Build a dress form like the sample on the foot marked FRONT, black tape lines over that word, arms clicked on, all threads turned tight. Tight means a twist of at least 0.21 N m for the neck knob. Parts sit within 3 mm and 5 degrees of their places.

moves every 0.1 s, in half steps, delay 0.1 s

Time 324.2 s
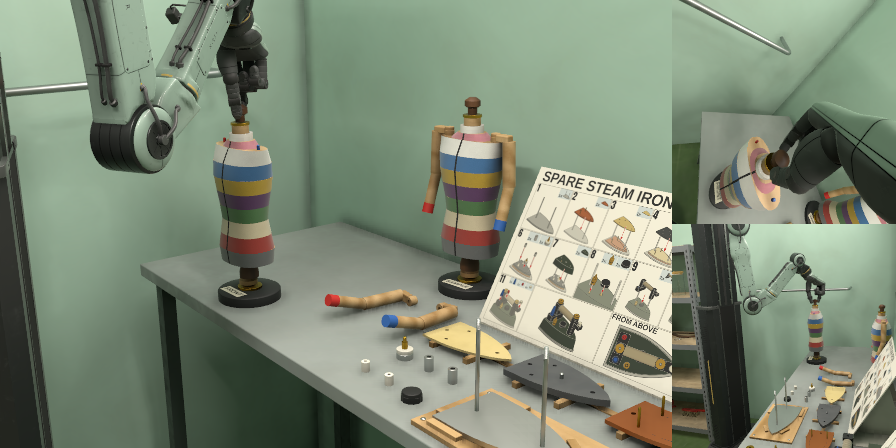C516 R455552651502600499512500599019t519529649i521579650m508554585r486550575e425550563

Rt484506500i515495500
Rt484509500i515491500
Rt491510499i508491499
Rt501510499i500490498
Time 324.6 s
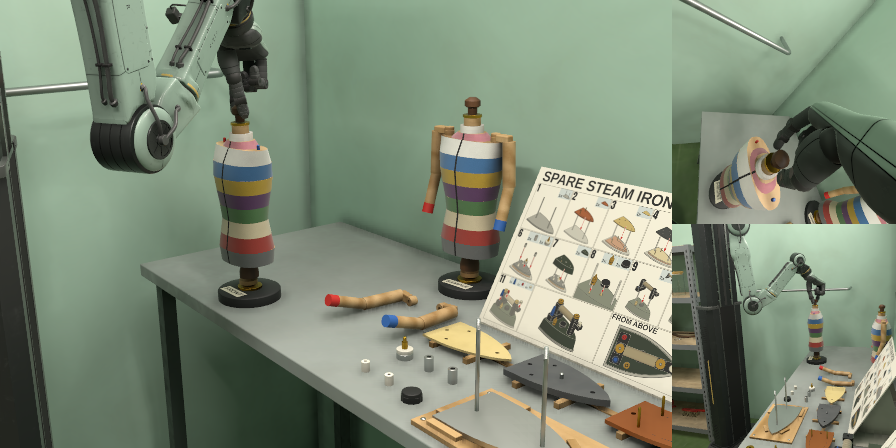C516 R455552651502600499512500599008t501536649i540572650m508554585r486550575e425550563

Rt508511499i494489497
Rt509510499i493489497
Rt509506500i494493498
Rt510505500
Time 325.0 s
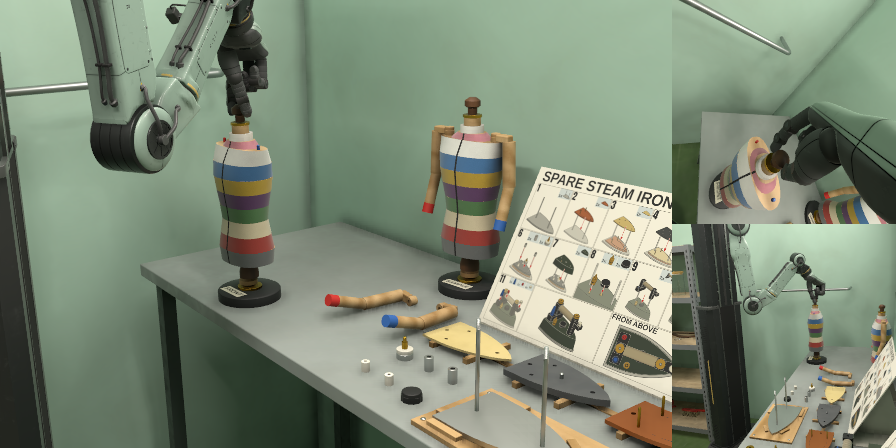C516 R455552651502600499512500599001t503541648i536568650m508554585r486550575e425550563

Rt511505499i494494497
Rt511505499i493494497
Rt512506498i492493496
Rt513508498i492492497
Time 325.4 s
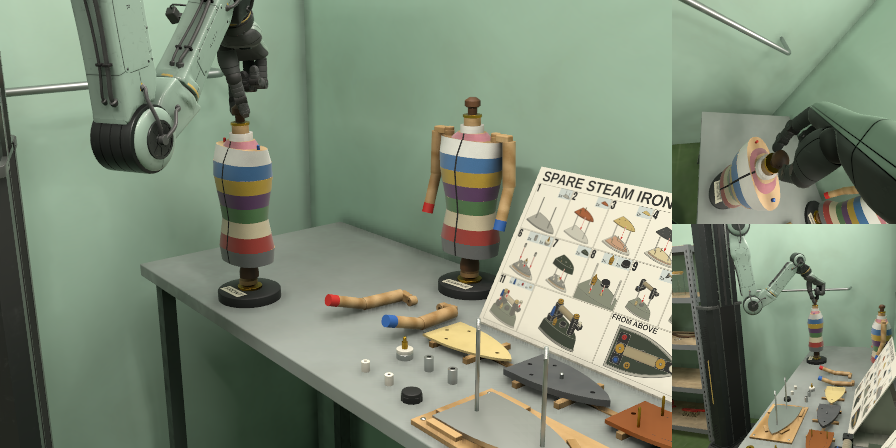C516 R455552651502600499512500599008t508536649i532572650m508554585r486550575e425550563

Rt513509497i494491496
Rt512510497i495490497
hold
Rt503498500i497502500
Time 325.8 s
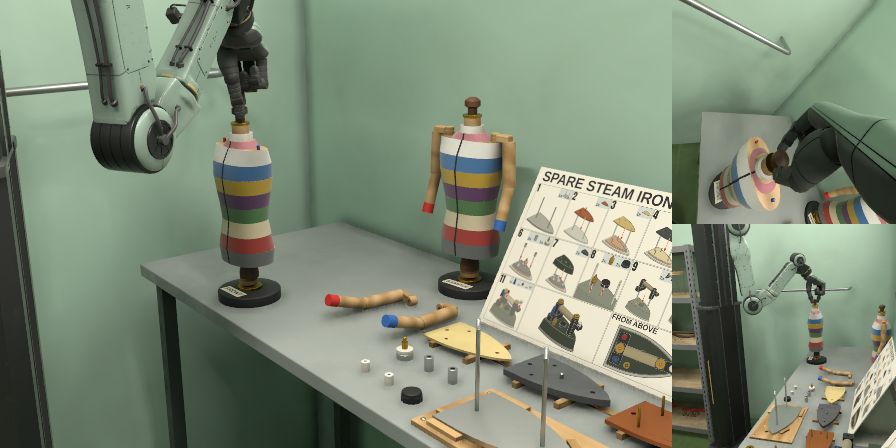C516 R455552652502600499512500599013t518532648i522576650m508554585r486550575e425550563

Rt501495500i499505500
Rt499496500i501504500
Rt492498500i507501500
Rt486503500i514497500
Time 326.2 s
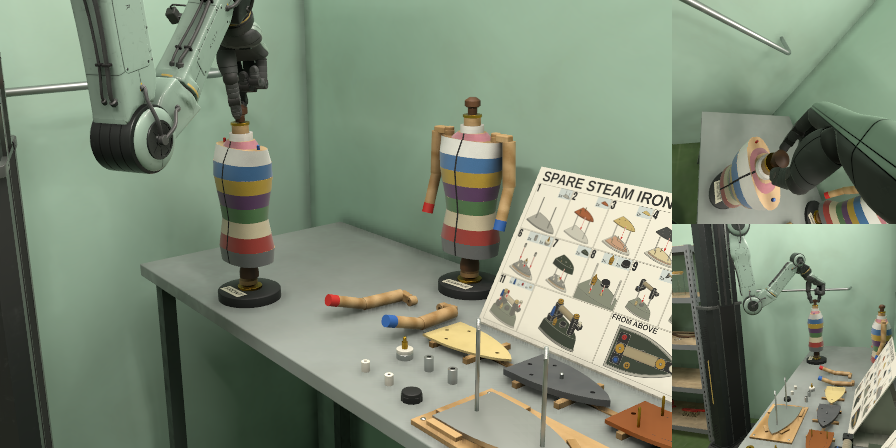C516 R455552651502600499512500599019t519528648i522580650m508554585r486550575e425550563

Rt483508500i516492500
Rt488510500i511491500
Rt497510500i503491499
Rt505511499i496490497
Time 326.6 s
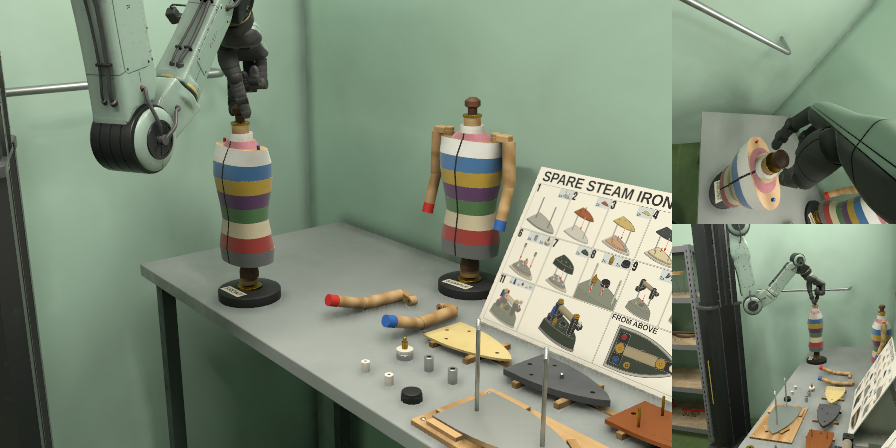C516 R455552651502600499512500599007t500536649i539572651m508554585r486550575e425550563

Rt509511499i493488497
Rt510506500i494492498
R500500500
Rt511505499i495493497
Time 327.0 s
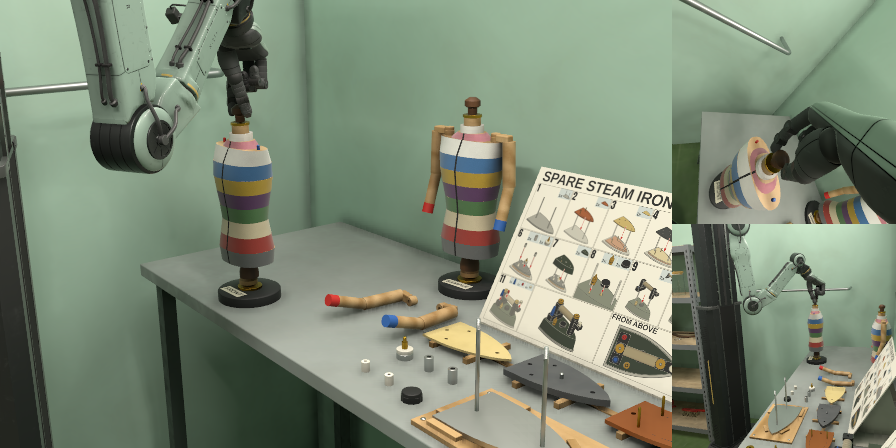C516 R455552651502600499512500599002t503540649i536568650m508554585r486550575e425550563

Rt512506498i494494496
Rt513506498i493494496
Rt513507498i492493497
Rt513508498i492492497
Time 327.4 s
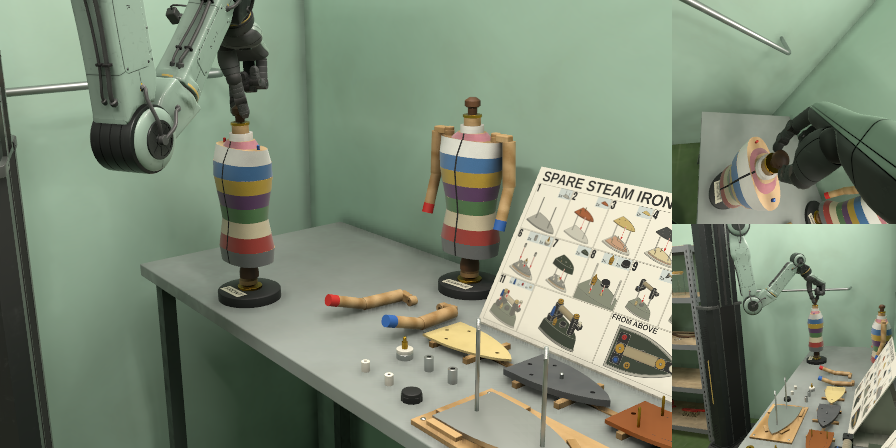C516 R455552652502600499512500599009t509535648i531573650m508554585r486550575e425550563

Rt512510497i493491497
Rt511511497
Rt504499500i497501500
Rt502496500i499504500
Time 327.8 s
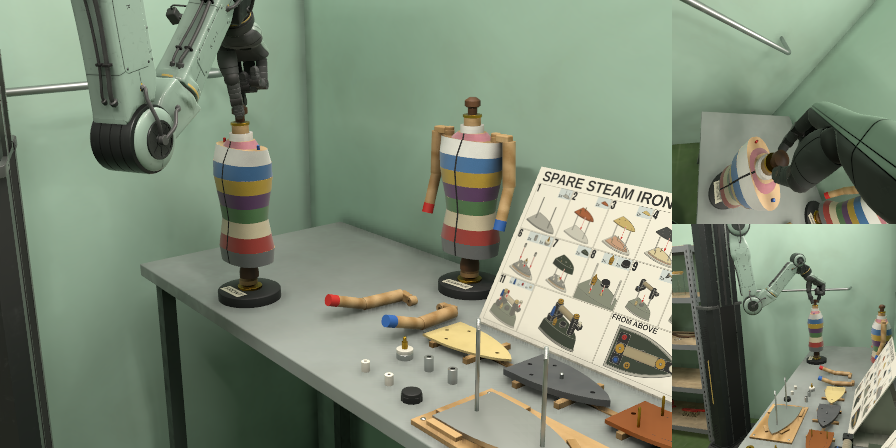C516 R455552652502600499512500599013t518532649i522576650m508554585r486550575e425550563

Rt501495500i500504500
Rt496497499i504502499
Rt488501500i511499500
Rt483507500i516494500
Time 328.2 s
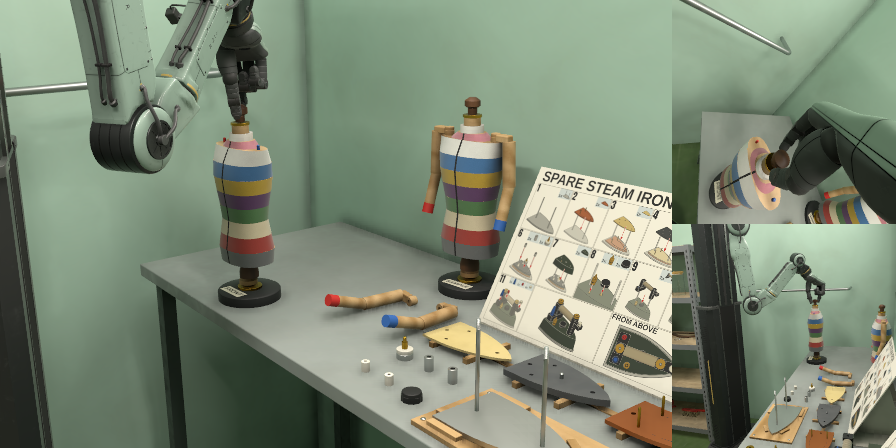C516 R455552651502600499512500599020t517528648i524579650m508554585r486550575e425550563

Rt484510500i514491500
Rt493510499i506491499
Rt502510499i498490498
Rt509511499i494489497
